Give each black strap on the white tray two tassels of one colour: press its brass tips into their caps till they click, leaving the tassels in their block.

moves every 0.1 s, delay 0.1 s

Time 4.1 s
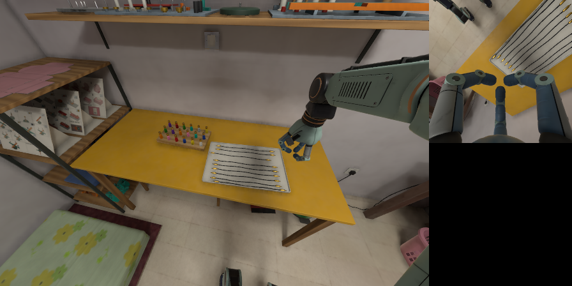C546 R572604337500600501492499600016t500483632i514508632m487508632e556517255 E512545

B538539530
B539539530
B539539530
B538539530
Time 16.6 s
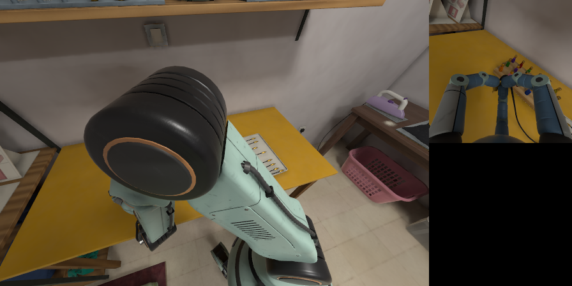C549 R414627310429528565570517569004t500489632i508506632m496508632e485528275 E466549

R501496539511507501500i489493491m509490491
R513500549511510499500
R519501553510511498500t500511493i487492489m510489489
R522502554509512498500t500512492i486491487m512488487
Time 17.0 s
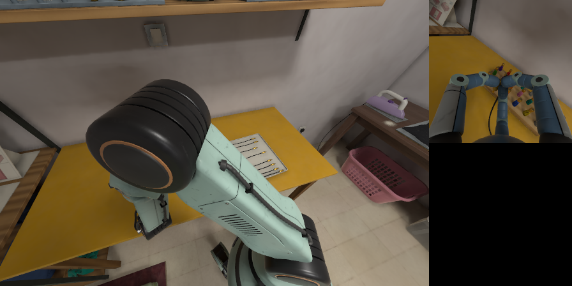C549 R416626327438517576578506562004t500489632i508506632m495508632e481533283 E466549

R523503554507513498500t500514491i484490486m513487486
R524505554506513499500
R524506554505512499500
R524508554505512499500
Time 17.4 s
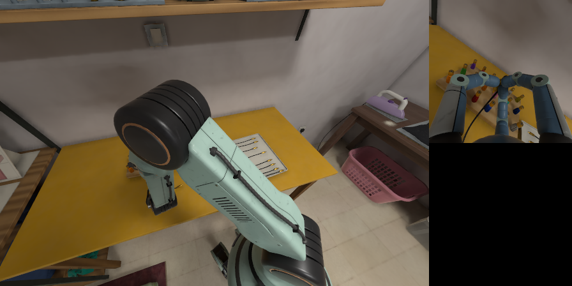C549 R427627352453510588588498547004t500489632i508506632m495508632e481538294 E466549

R522510550504512500500
R520513546503511501500
R517515538502508500500
R513517529501506500500
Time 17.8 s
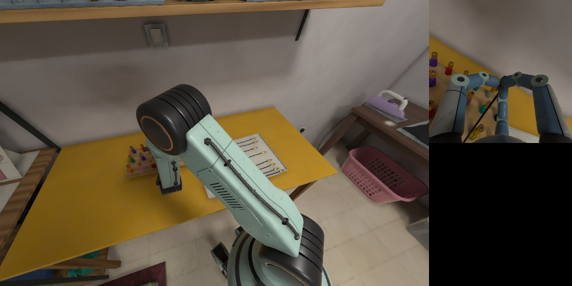C549 R435631371466505594594496534004t500490632i508506632m495508632e480545302 E466549

R508518518
R505517510t500510494i489492490m509489490
R502510504
R500503501
